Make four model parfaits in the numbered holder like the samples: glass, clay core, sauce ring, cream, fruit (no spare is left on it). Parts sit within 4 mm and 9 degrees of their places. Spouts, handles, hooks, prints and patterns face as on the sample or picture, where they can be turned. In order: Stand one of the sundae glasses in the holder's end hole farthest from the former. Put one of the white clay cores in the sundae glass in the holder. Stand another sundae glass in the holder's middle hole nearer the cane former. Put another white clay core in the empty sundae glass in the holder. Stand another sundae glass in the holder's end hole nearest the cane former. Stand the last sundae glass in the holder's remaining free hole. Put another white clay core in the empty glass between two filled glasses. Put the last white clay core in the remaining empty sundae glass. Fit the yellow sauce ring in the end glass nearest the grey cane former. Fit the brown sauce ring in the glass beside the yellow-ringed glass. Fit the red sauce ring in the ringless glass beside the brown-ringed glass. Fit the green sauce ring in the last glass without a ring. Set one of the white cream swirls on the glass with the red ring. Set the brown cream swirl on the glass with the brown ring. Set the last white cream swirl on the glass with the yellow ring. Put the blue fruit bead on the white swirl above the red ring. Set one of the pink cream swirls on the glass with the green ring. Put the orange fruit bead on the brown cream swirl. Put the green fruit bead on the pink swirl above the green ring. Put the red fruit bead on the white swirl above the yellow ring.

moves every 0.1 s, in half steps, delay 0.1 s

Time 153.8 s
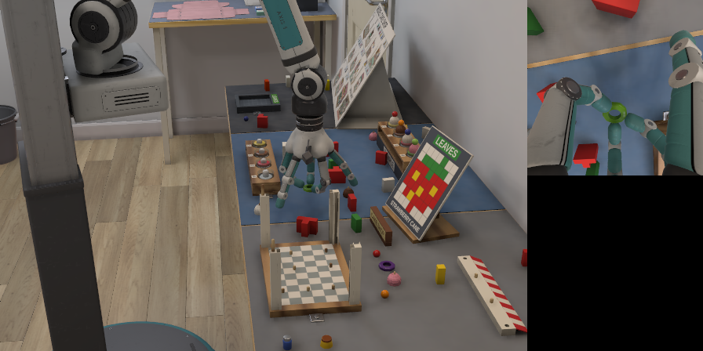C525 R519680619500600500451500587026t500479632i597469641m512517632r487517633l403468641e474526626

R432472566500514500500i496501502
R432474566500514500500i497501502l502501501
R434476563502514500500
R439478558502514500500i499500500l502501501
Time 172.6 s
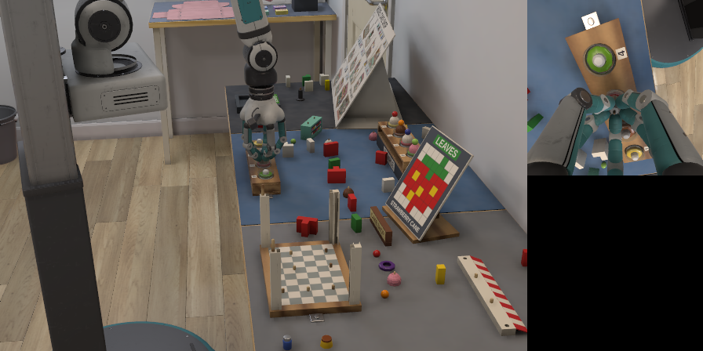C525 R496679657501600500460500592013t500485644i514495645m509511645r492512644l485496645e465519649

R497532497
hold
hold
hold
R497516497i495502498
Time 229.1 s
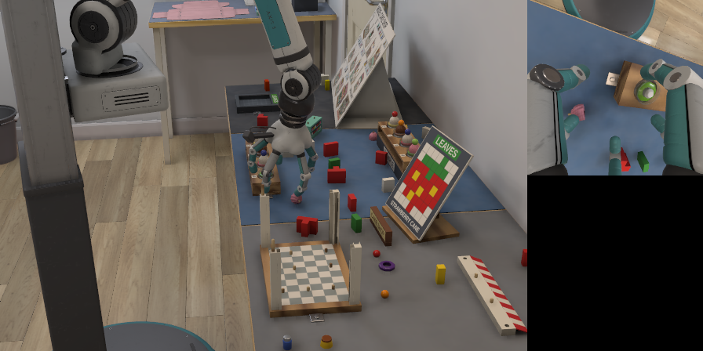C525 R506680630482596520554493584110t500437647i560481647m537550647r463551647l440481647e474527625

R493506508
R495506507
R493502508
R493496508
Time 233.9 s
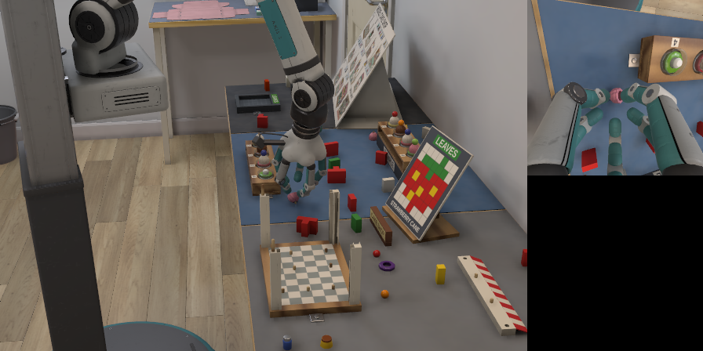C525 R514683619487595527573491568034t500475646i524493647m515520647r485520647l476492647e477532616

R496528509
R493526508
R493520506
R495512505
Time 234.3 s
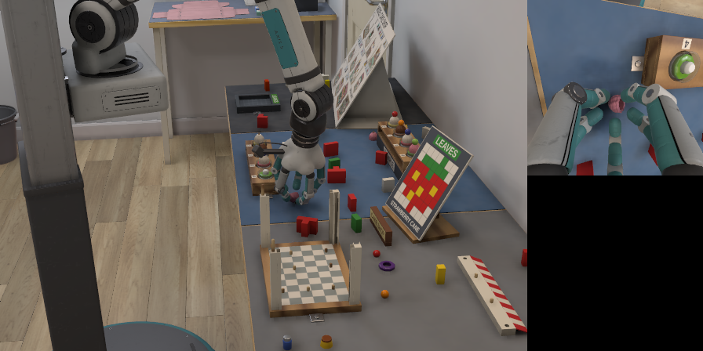C525 R513687621486595527573491568034t500475646i524493647m515520647r485520647l476492647e480536616

R497506503
hold
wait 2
Rt500503500i496501500m498497500r502497500l503501500
Rt500504500i495501500m497496500r503496500l505502500
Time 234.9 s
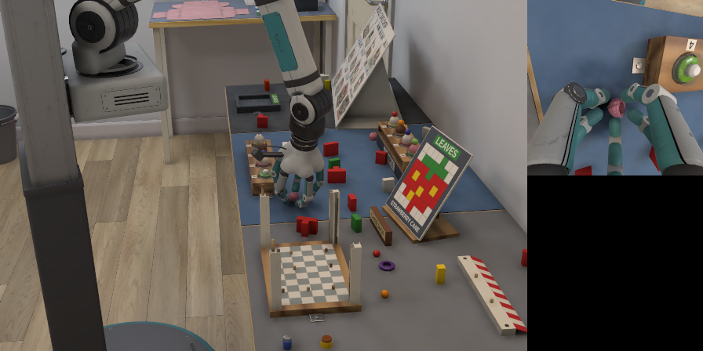C525 R513688621487595527573491568033t500476646i524493647m514520647r486520647l476492647e480536616

Rt500504500i495501500m497495500r503496500
Rt500505500i494502500m497495500r503495500l505502500
Ri495502500m497495500r503495500l505502500
Rt500504501i494502500m496495500r504495500l505502500
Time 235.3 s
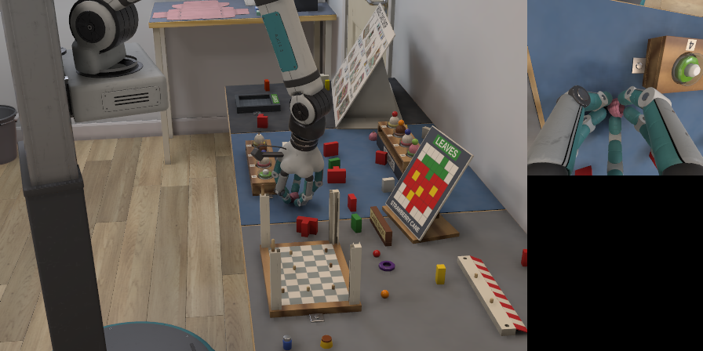C525 R513688621487595527573491568022t500481646i518494648m511515647r489515647l482494647e480536616

Rt500505500i500500499m499499499r501500499l506502499
Rt500500499l506502500
Rt500503498i494502497m496496497r504495497l503501498
Ri492502497m495494497r505493497l503501497
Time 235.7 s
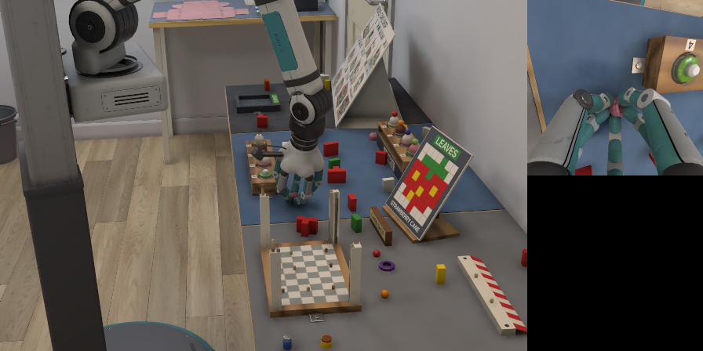C525 R513688621487595527573491568020t500483646i518495647m512514647r489515647l485496648e480536616

Rr504494498l502501498
Ri494501498m495496498l503501498
hold
Ri496500499
hold
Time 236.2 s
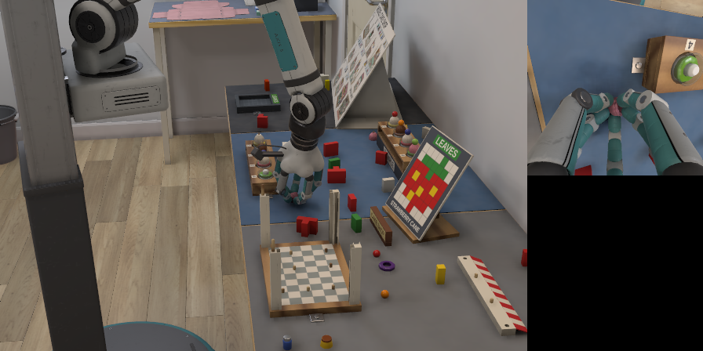C525 R513688621487595527573491568018t500483647i516496647m511513647r489514647l485495647e480536616

R500500500495504497500
R500498500486512493500
R500498498477518489500
R500500498473522489500
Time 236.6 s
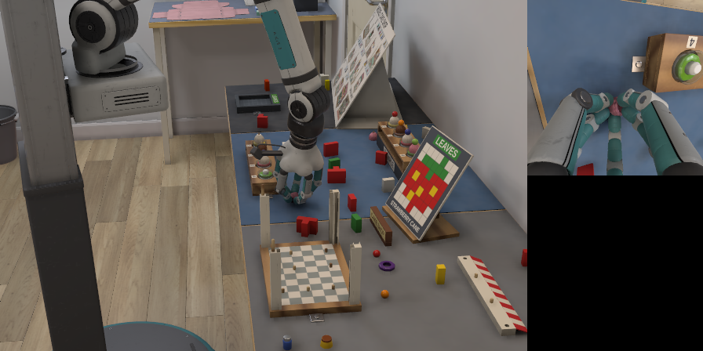C525 R513688621491597521576493564018t500483647i516495648m511512647r489513647l485495646e479533619

R502500500474522491500
R502500500474522493500
R502500500476520493500i494500498r504497498
R502500500478518494500
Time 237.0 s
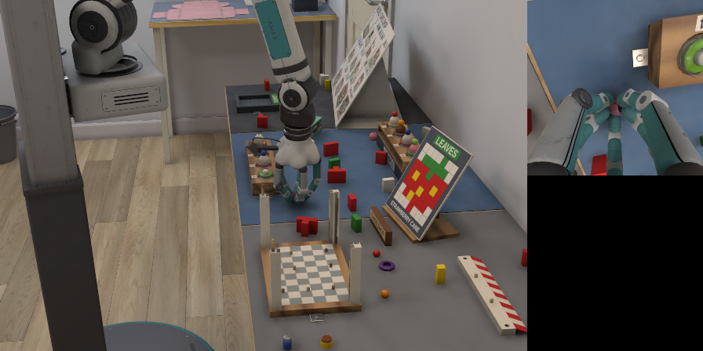C525 R514688620499600501586500551018t500482647i516495647m511512647r489513647l485495646e478530625

R504500499479516496500
R504500499479516496500
R502502500479518496500
R502502500477518499500i495500498m495498498
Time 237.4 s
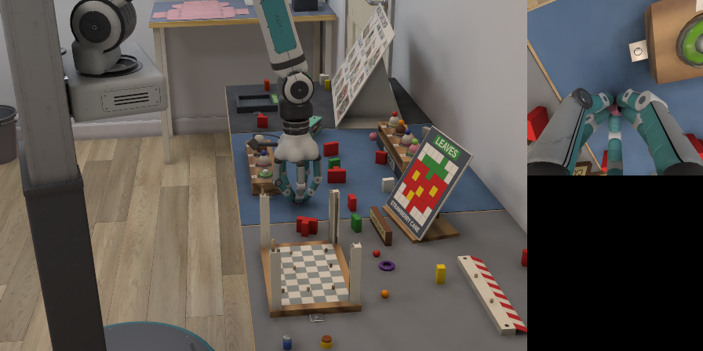C525 R515688620501599488591504541018t500482647i516495648m511512647r490514648l485495646e478530631

R503502497475520499500
R505502497473522500500
R505502497471522500500
R507502496471522500500
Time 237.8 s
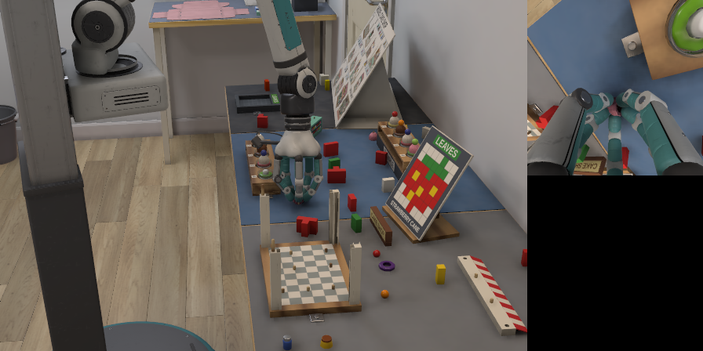C525 R516688619497595468597510523018t500482647i515495647m510512647r489514648l485495646e481533638

R505502497472522502500
R505502497472522504500
R505502497473522506500
R505502497473522506500
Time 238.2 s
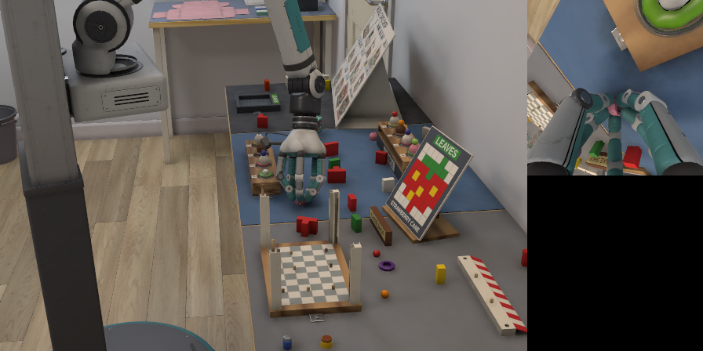C525 R517688619489586451599516504017t500483647i514495647m509512647r490514647l485495646e485540645

R505502497473522508500
R505504497473522510500t500504499i499501499m498498499r502495498
R507504496475522509500
R505502497477520509500
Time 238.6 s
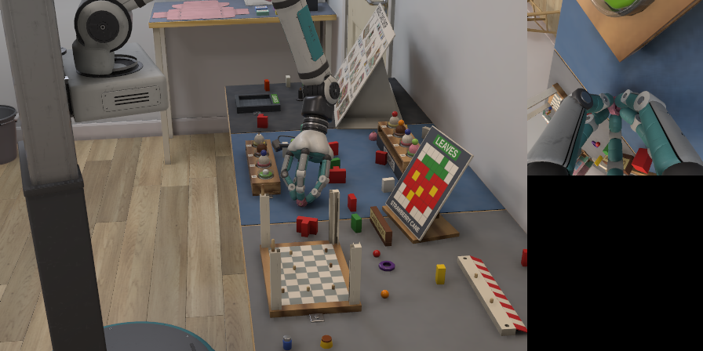C525 R519688618474574438597521485016t500483647i514495647m509512647r490513647l485495647e490550649

R503502495
hold
hold
R497498497503500497500t500502498m499499499r501497498l502501499
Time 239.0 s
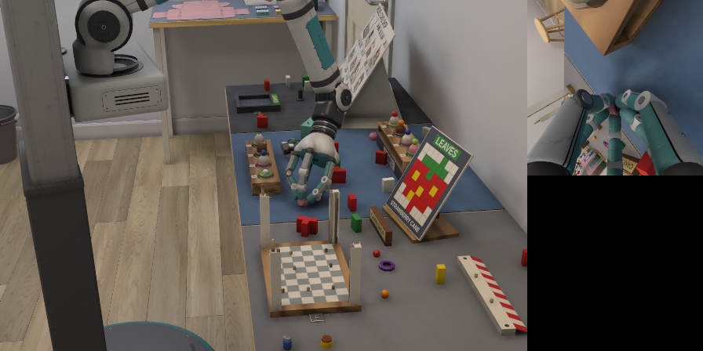C525 R519688618470570436595522479016t500483647i514495647m508512647r490513647l485495647e492553650

R497498497509500496500t500501500i499500500m500499500r500499500l501500500
R496496493521500491500t500499500i501500500m501500500r500501500l499500500
R496496489530500487500m501501500r500501500
R493496487534500485500t500499500i502499500m501502500r500501500l499500500
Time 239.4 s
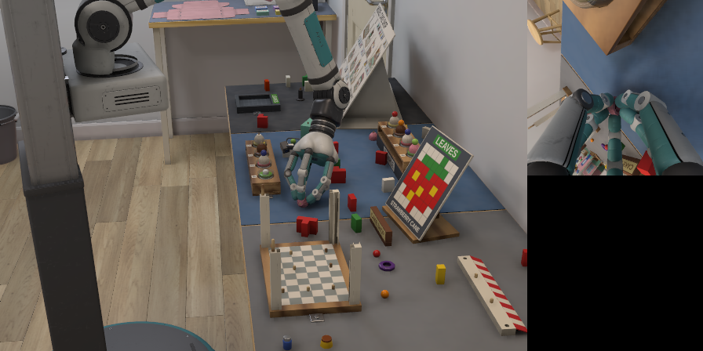C525 R519688617473578443596519481017t500483647i514495647m509512647r489514648l484494647e489546645

R493498487535500482500t500499500i502499500m501502500r499501500l499500500
R494500489535500482500t500496500i504498500m502504500r497503500l496499500
R494504489535500484500t500492499i507498500m505507500r495507499l492497499
R494506491534500485500t500490499i509498500m506507500r494509498l489496499
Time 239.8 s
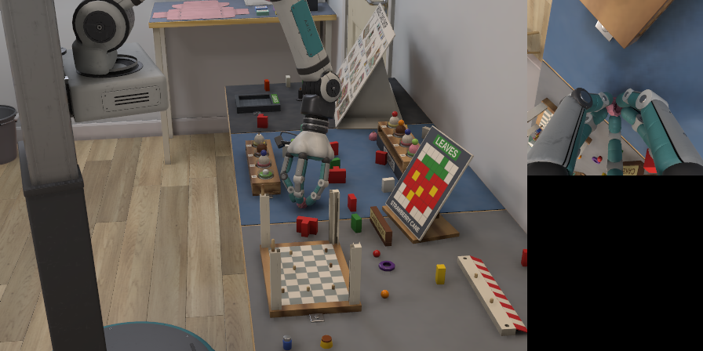C525 R518688616484592465598512485023t500480647i517494646m510515647r488516648l481494647e484537636

R496504493534500485500t500495500i507498500r496506499l490497499
R497502495534500485500t500499500r499502500l496499500
R495502495530500485500l501501500
R497502497524500489500l503501501
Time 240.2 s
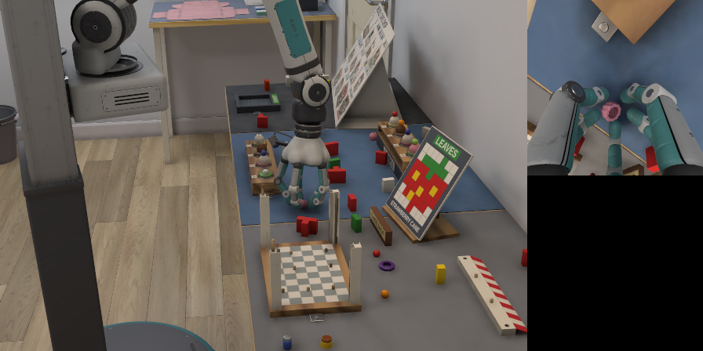C525 R518690615495599489599504487038t500473647i524492646m515521647r483522647l472491646e480534626

R497502497519500492500r501499500
R500502498511500496500
Rl501500500
hold
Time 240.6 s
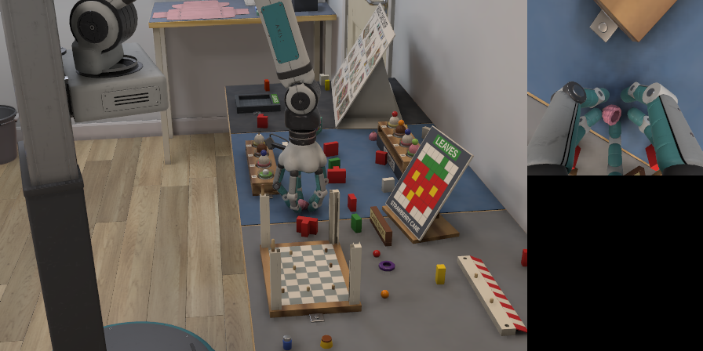C525 R518690615500600500599500487037t500474647i525492646m516521647r484521647l474492647e480533622

R498498500
hold
R498498498502502498500
R497496495507508496500
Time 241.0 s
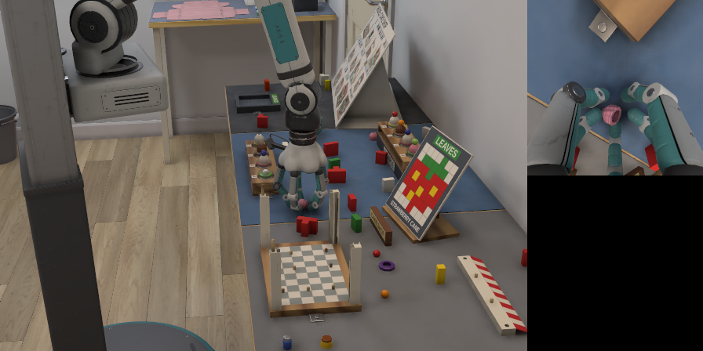C525 R518690615500600501599500487037t500474647i525492646m516521647r484521647l475492647e479533622

R496492491513514493500
R496492491516518490500
R496492491518520490500
R498490490518520488500
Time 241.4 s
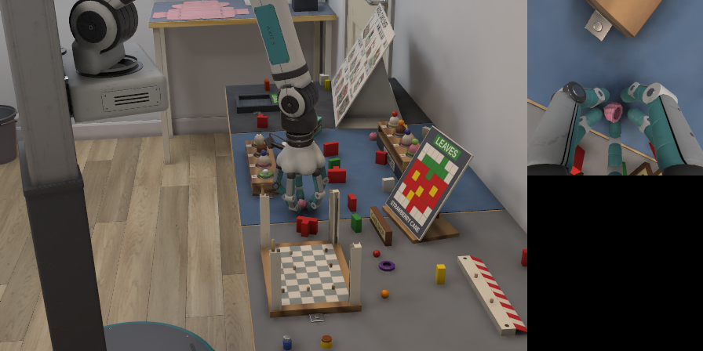C525 R517689614506599510597497476037t500474647i525492646m516521647r484521647l475492647e477532617

R498490490516518488500
R498494492509510492500
hold
hold
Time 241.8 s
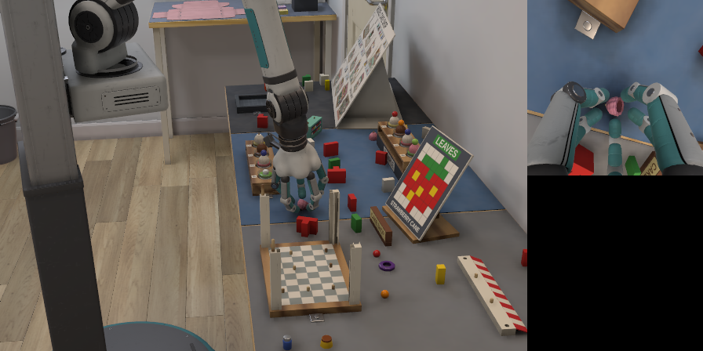C525 R518688612514598517594493466037t500474647i525492646m516521647r484521647l475492647e475531613

hold
hold
R496498499500498500500t500502500i499501500m499499500r501499500l502501500
R496498499500496500500t500505500i495502500m497496500r503496500l505502500
R496498499500496500500t500505500i492503500r505493500l508503500
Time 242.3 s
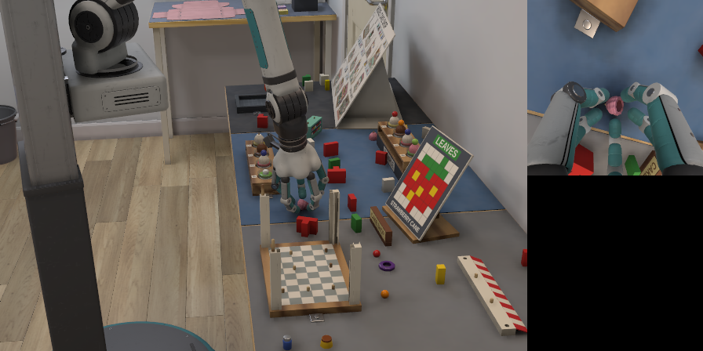C525 R517688612513598517594493467035t500475647i524492646m515521647r485521647l475492647e475531613

Rt500505500i495501500m497496500r503496500l505502500
Rt500505500i495501500m496496500r503496500l506502500
Rt500505500i496501500m496496500r503496500l504501500
Rt500502499i497501499m498498499r502497499l504501499
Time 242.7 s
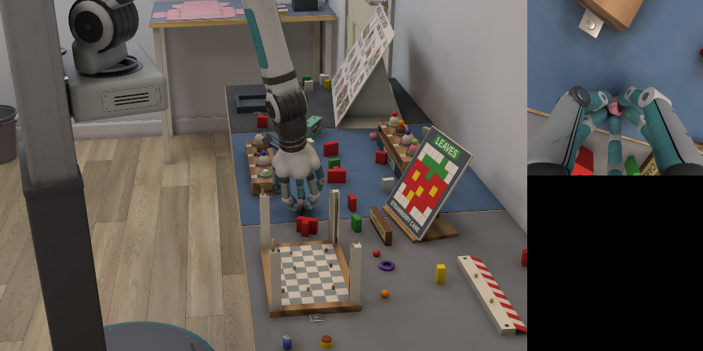C525 R517688612513598518595493468021t500482647i517494647m511515647r489515647l483495647e475531613

Rt500501500i499501500m499498500r501499500
Rt500502499i497501498m498497498r502497498l503501498
Ri498501499
Ri498500499m498498499
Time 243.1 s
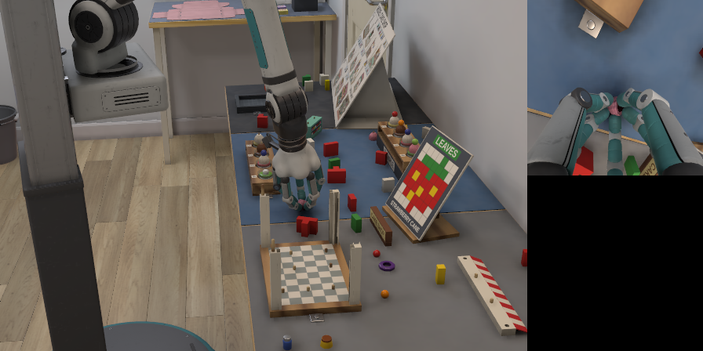C525 R517688612513598518595493468019t500483647i516495646m510514647r490514647l485495646e475531613

Rl501500500
hold
R501498504493502506500
R501498506486504511500
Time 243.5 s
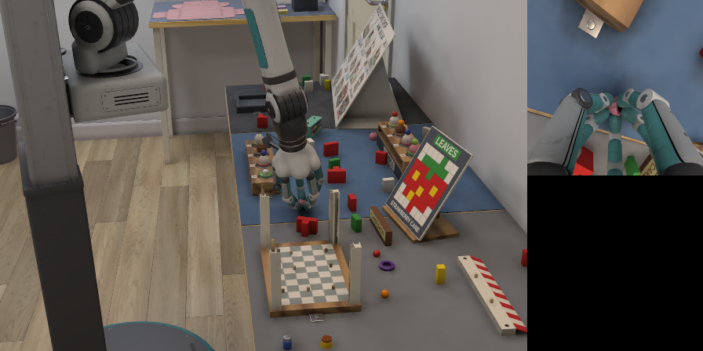C525 R517688612512598516595494468018t500483647i516495646m510513647r490514647l485495646e475531614

R504498509484506514500
R506498509484506514500
R506500509483506514500
R506500507481508514500
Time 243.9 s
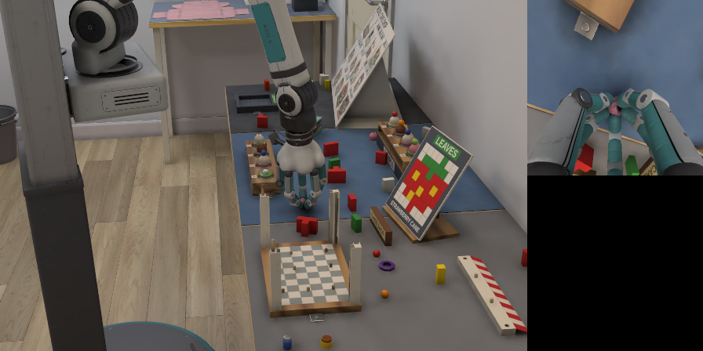C525 R518687613503600505594499465018t500483647i516495646m510513646r490514646l485495646e478532621

R506498507477508517500
R508498509476510522500
R508500510474510522500t500502499i499499500m499500500l502501499
R508500510474510522500
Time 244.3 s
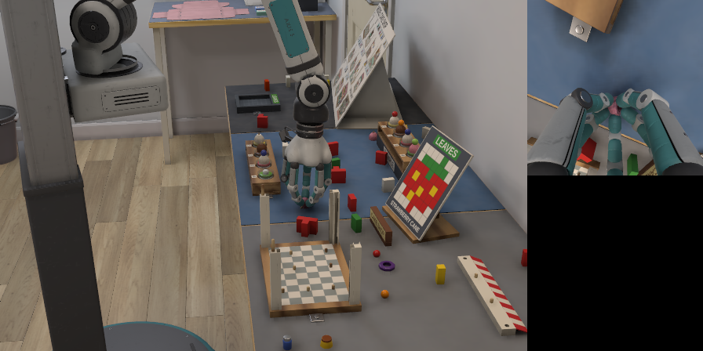C525 R520687615489599489591506459018t500483647i516495646m509513646r490513646l485495646e482535628

R508500509474510524500
R508502509474510524500
R508502509475510526500
R510502510477510525500
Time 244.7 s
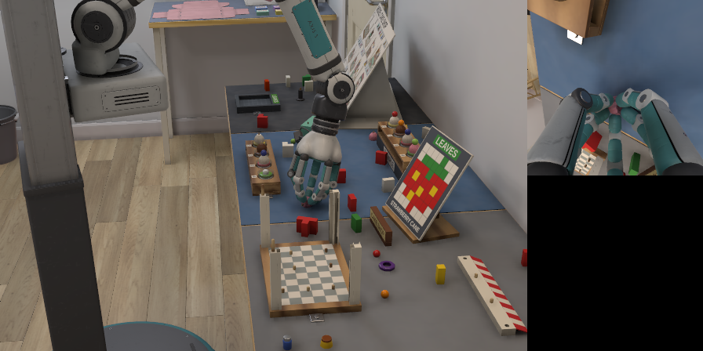C525 R521687616471591472586512451017t500483646i515494646m509513647r490513646l485495646e488544636

R510502508477510525500
R508502509477508525500t500502499m499500499r501499500l502500499
R508504509479508525500i499501499l502499499
R510504508481510525500
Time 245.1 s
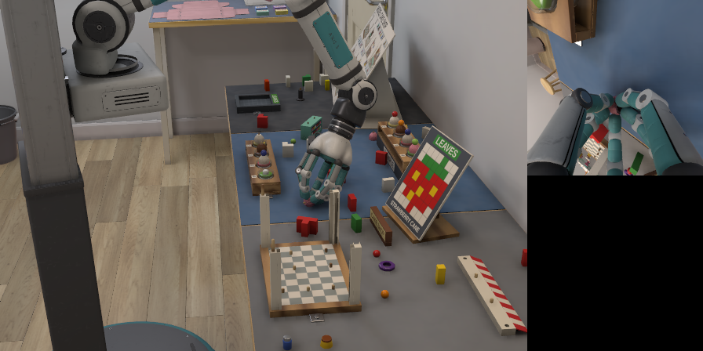C525 R523687618452578459580519443017t500483646i515494646m509513646r490513646l486495646e495557641

R512500510487506517500m500499499
R515498513495502507500l501500500
R517496515500500500500
R518496517503500497500r501499499l500501500
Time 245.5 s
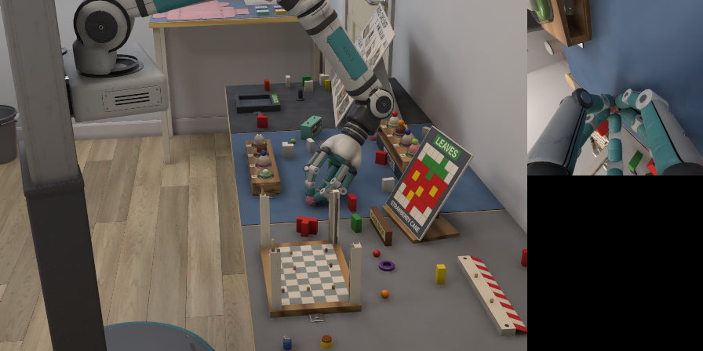C525 R526687620443569456575522438015t500485646i514495645m509512645r491512646l487495646e497565643

R520494516507500492500
R517492515508500490500t500499501i502500501m501502501r500501500l498500501
R510492508507500492500t500499500i500501500m500500501r501499500l500501500
hold
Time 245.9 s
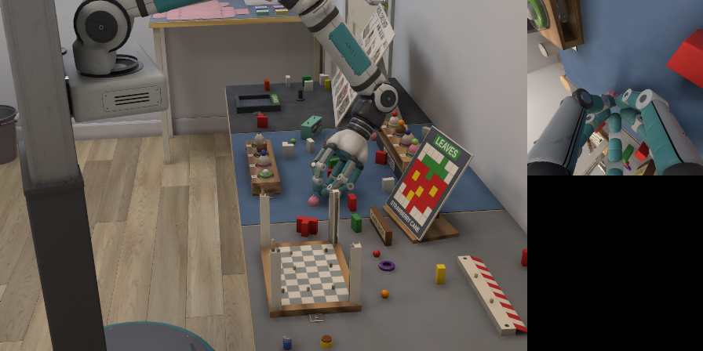C525 R531686624447574459577521439015t500484646i515495646m509513645r491512646l486495646e497563644

Ri499500500m500499500
R500496500502500498500
R503488503508500490500l501500500
R503478503514500481500
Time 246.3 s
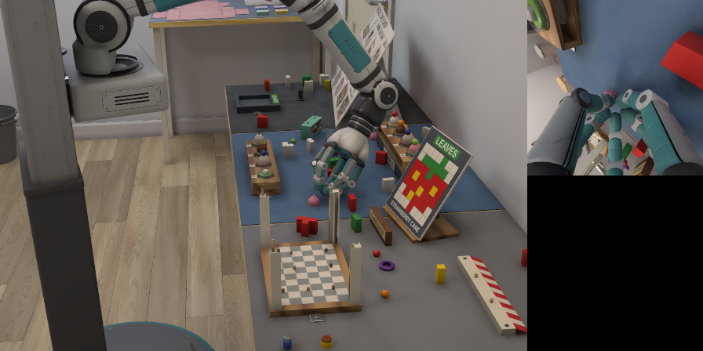C525 R531686624448576460577520440014t500484645i514495646m509512646r492511646l486496646e496560643

R500470500517500476500
R498470498518500478500
R498480498511500485500
hold
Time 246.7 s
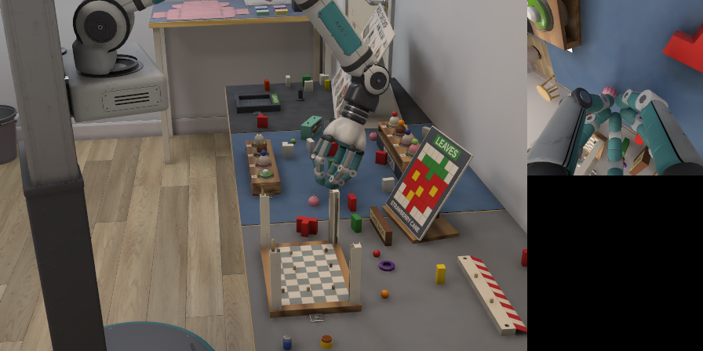C525 R532681625461587470580515442014t500484645i514495646m509512646r492511646l487496646e490547640

hold
hold
R488496492510496490500
R481494486518492480500t500498501i503499500m502503500r498503500l497499500
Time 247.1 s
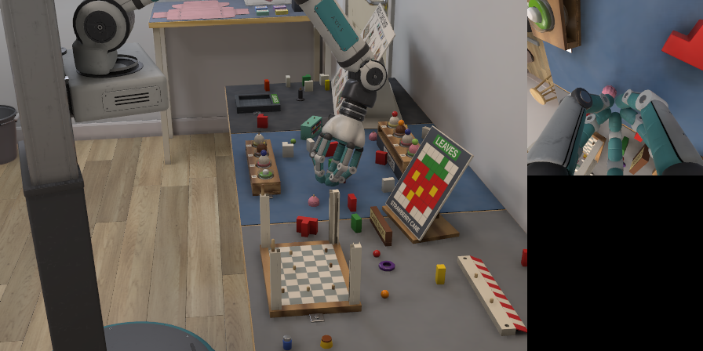C525 R531681625465589472581514443014t500484645i514495646m509512646r492511646l487496646e489545639

R477492480521490475500t500493501i507498501m504506501r495507501l492497501
R478494482523490475500t500491501i510497501m506508501r493509501l489496501
R478494484523490475500
R478494484523490475500
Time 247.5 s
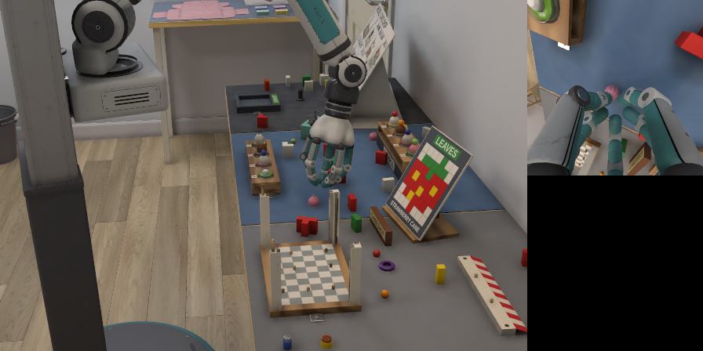C525 R528680622482597484586508450028t500477646i521493646m513518646r488517646l480493646e481533633

R478494482525490474500m501502500
R480494482524492477500r499501500
R487496488514496487500
hold
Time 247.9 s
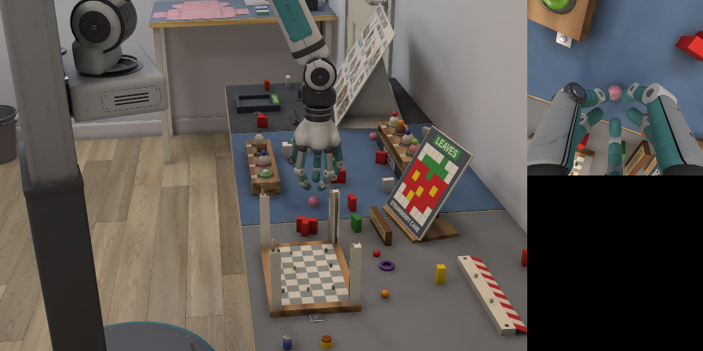C525 R524679618500600499590500456034t500475647i524492647m515520647r485520647l476492647e475527626

hold
hold
R498516498
R498536498
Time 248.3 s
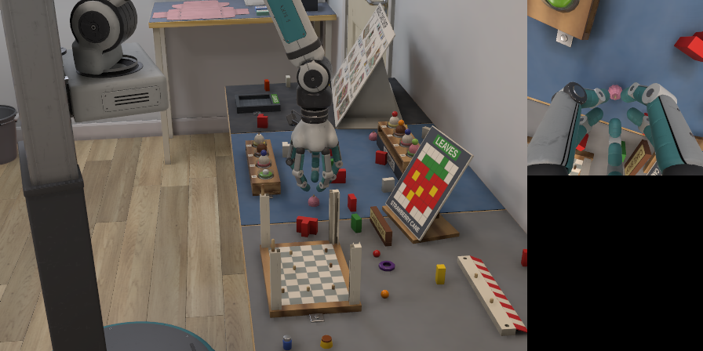C525 R524679619500600500590500457035t500475647i524492647m515520646r485520647l476492647e476528626

R498544500
R498540500
R496530499
R498518498500498498500
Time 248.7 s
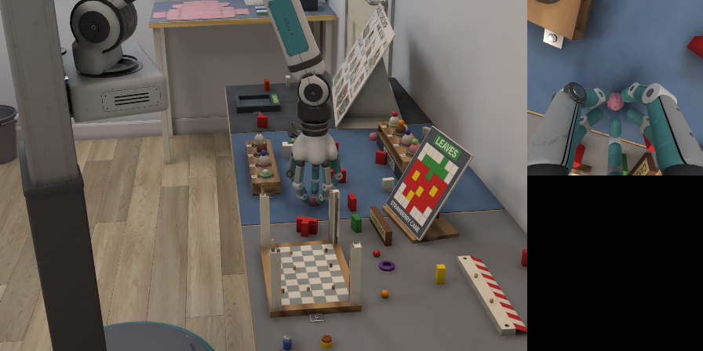C525 R524689618500600500590500457035t500475647i524492647m515520646r485520647l476492647e481534625

R500506500
hold
hold
hold
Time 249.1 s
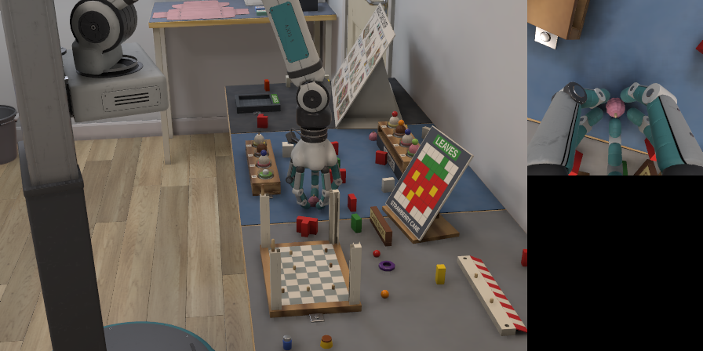C525 R524690618500600500591500457035t500475647i524492647m515520646r485520647l476492647e481535625

Rt500503500i497501500m498497500r502497500l504501500
Rt500505500i495502500m497496500r503496500l505502500
Rr503496500l505502500
Rt500505500i495502500m497496500r503496500l506502500
Rt500505500i495502500m497496500r503496500l506502500
Rt500505500i495502500m497496500r503496500l506502500
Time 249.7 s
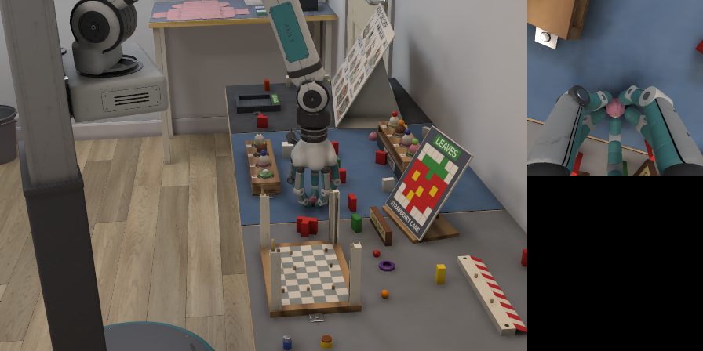C525 R524690618500600500590500457024t500481647i519494647m512516647r488516647l482494647e481535625

Rt500502499i497501498m498498498r502497498l504501498
Rt500502498i495501497m497496497r503496497l505502497
Rl505502496
hold
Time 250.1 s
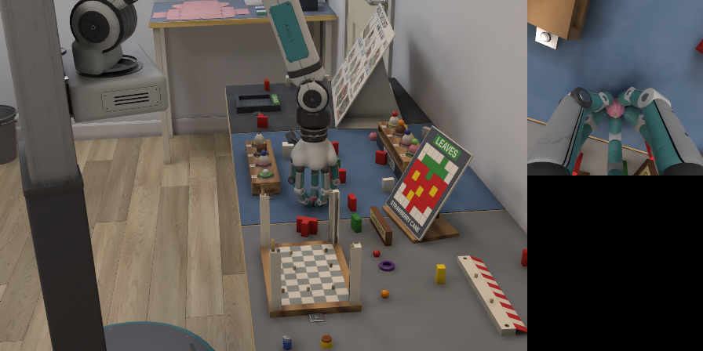C525 R524690618500600500590500457022t500481647i518494647m511516647r489515647l483494647e481535625

Ri496501498r502497498
hold
hold
R498474500
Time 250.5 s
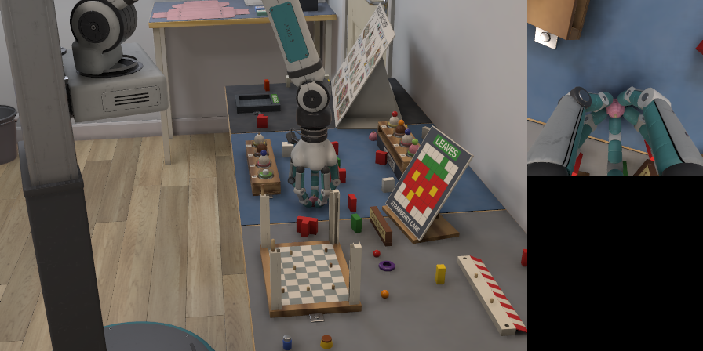C525 R524690618500600500591500457022t500481646i518494647m511515647r489516647l483494647e481535625

R495448503500502500500
R477432515500508500500
R456432532500514500500
R435444551500520500500
